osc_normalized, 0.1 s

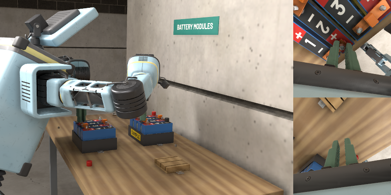R 370 -385 197, 0 0 -100, -73 -68 0, 13. L 318 -18 122, 0 1 -100, -97 -22 0, 14. Base. Camera -468 -1329 495, 66 73 -17, 74 -67 3

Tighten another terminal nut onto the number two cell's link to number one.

[0.000, 0.000, 0.000, 0.000, 0.000, 0.000, 0.77, 0.000, 0.003, 0.033, -0.003, 0.002, 0.025, 0.56, 0.000, 0.000, 0.000]
